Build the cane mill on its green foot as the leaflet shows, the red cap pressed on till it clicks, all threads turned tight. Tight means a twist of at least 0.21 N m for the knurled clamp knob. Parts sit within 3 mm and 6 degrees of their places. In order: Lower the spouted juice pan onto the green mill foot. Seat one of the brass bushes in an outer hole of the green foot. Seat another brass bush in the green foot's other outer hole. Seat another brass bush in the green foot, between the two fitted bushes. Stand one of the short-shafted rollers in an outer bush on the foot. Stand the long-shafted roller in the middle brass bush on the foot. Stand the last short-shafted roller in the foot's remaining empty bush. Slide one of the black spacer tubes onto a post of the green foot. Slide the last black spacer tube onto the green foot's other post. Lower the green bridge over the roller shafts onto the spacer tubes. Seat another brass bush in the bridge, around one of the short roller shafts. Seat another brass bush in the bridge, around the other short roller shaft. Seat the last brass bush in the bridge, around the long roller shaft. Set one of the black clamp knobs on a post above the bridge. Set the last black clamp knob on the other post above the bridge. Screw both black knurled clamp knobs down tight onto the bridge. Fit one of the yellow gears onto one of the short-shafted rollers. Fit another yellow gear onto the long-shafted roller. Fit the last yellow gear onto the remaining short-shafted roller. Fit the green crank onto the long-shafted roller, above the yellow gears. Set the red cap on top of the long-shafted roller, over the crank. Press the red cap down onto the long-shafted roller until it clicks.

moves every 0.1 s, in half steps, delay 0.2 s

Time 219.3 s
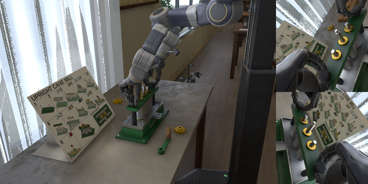C522 R516612556500600500402500481024t514527624i524566625m505566625r490540562l479540556e553565637 L492612502500600499535499406025t515474624i524434625m506434625r491459558l479460553e526538539

R500498500501522502500t500499500i500502500m500502500r500500502 L502498501502520499500t500502500i500499500m501499500e494506491
R500496500501466502500t501498500i500504500m500503500e495468536 L502498501502462499500t500503500i500498500m500498500
R502498499501424502500t501498499i500504500m500504500 L502500499500420500500t500503500i500496500m500496500r500500501
R502500501500404500500i500503500e503404592 L502498499498400501500t501504500i500495500m500495500r500500502l500500501e519452534
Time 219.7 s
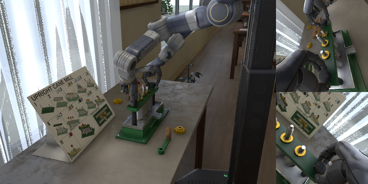C522 R515612556500600500402500518027t513525624i523567625m505566625r490540562l479540556e553572629 L492612502500600500498500400028t515476625i524433625m506433625r491460558l479460553e525541537

R503500503500396500500t501501500i500497500m501496500r500500503l500499503 L502498501498394501500t501495499i499501500m500502500r499500508l500501506e527438540
R504500501500392500500t501499501m501496501 L502498501500392500500t502482496i498509499m500509498r499500505l501501504
R504498499500406500500m501496500 L503500497500406500500t500493500i499505500m500505500r500500505l501501505e540440541
R501496498498436501500t501503500i500499500m500499499 L502498499501436502500t501499500m500501500
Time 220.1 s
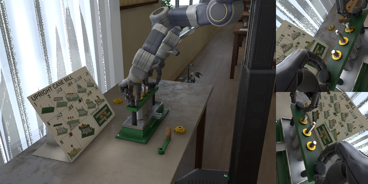C522 R516612556500600501411500454032t514523623i524570625m506569625r490540563l479539557e552552646 L492612502500600500563500422035t515478625i524429625m506429625r490460561l478460555e529531544

R501496498498480499500t501515497i499494499m500493497r500501498l501501499 L502498499500480500500t502489497i500504498m499505498r500499500l500499500
R504498499499532498500t502526492i498489497m499489495r500500497l501501497 L502500499498536501500t504476493i499510497m499511496r500500497l500500498
R504500499500572500500t502521494i499490497e547628496 L500500500498576501500t504470489i498513496m499514494e467552467
R499498498501596502500r500500497 L500498500500598500500t503471490r500500497l501500497
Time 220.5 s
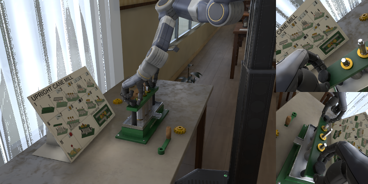C522 R515612556500600500442500419028t515525624i524568625m506567625r490540566l479539559e546531649 L493612502500600500591500460028t514476624i523433625m506433625r490460565l479461559e535523550

R499498498501606502500t504521493i499489497m500488495r500500497l500500498e520632433 L500498500502606499500i498513496r500500497e461560452
R499496498500608500500t504525492i498488497m500487495l500500498 L502500499502608499500l501499497
R499496498500598500500t502515496i499493498m500492497r500500499e494588404 L502500499502598499500t500482495i499508498m500507498r500500499l500500499e480544464
R500498500501570502500t500503500i500499500m500499500r500500501l500500501 L502498499502570499500t500497500i500501500m500501500r500500501l500500501
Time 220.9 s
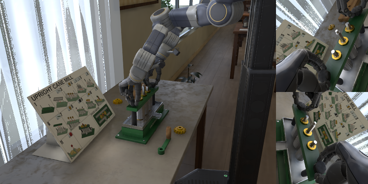C522 R516612556500600500405500470025t514527624i524566625m506566625r490540562l479540556e554559642 L493612502500600499546499411025t516474624i523434625m505435624r490460562l479461556e527535542

R502498499501542502500t500499500i500502500m500502500r500500502 L502498499502540499500t500501500i500499500m500499500r500500502
Rt501498500i500504500m500503500 L502500499500516500500t499502500i500498500m500497500
Rt501498500i500504500m500503500 L504500499t499503500i500497500m500496500
Lm500497500
